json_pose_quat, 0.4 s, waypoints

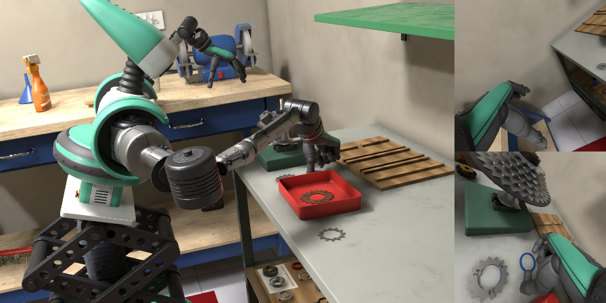R 548 -241 825, 0 1 -100, 71 71 1, 25, tips 16 19 106, 17 75 107, 6 43 74, -10 40 66, -22 39 60. L 452 298 985, 0 -1 -100, -100 0 0, 96, tips 15 12 123, 21 -106 124, 4 -106 125, -13 -107 122, -28 -104 102. Base. Camera 109 -1364 1315, 18 93 -32, 97 -22 -12
{"right": {"position": [0.548, -0.241, 0.825], "rotation": [0.000, 0.384, 0.923, 0.003], "gripper": 0.025, "thumb": [0.016, 0.019, 0.106], "index": [0.017, 0.075, 0.107], "middle": [0.006, 0.043, 0.074], "ring": [-0.010, 0.040, 0.066], "little": [-0.022, 0.039, 0.060]}, "left": {"position": [0.452, 0.298, 0.985], "rotation": [0.002, 0.708, -0.707, 0.003], "gripper": 0.096, "thumb": [0.015, 0.012, 0.123], "index": [0.021, -0.106, 0.124], "middle": [0.004, -0.106, 0.125], "ring": [-0.013, -0.107, 0.122], "little": [-0.028, -0.104, 0.102]}, "base": [0.000, 0.000, 0.000]}

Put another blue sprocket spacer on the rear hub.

{"right": {"position": [0.548, -0.240, 0.815], "rotation": [0.003, 0.387, 0.922, 0.001], "index": [0.016, 0.074, 0.107], "middle": [0.006, 0.043, 0.075], "little": [-0.021, 0.039, 0.060]}, "left": {"position": [0.453, 0.298, 0.985]}}
